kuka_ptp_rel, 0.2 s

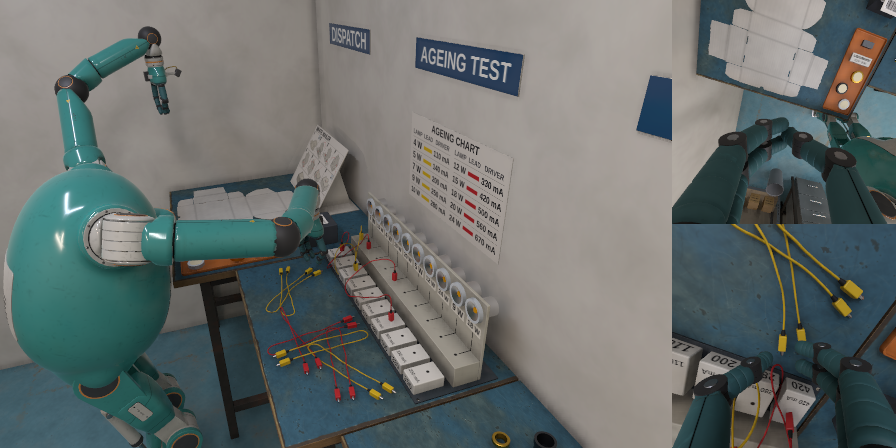R joints 86 36 -65 73 77 -87 -49, 566 -85 67, 5 2 -100, -22 98 1, 23, tips 0 -21 145, 12 20 146, -12 20 147. L joints 22 131 8 75 -52 112 -91, 330 511 467, 0 0 -100, 0 -100 0, 0, tips 0 6 145, 12 -3 146, -12 -3 146. Torso joints 461. Base. Camera -40 -1202 824, 47 76 -45, 84 -54 -3

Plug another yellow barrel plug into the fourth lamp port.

R: PTP_REL {A1 -1.03, A2 -0.72, A3 -0.85, A4 -1.13, A5 -1.15, A6 1.13, A7 -1.83}
R: GRIP(23.9)
L: GRIP(0.5)
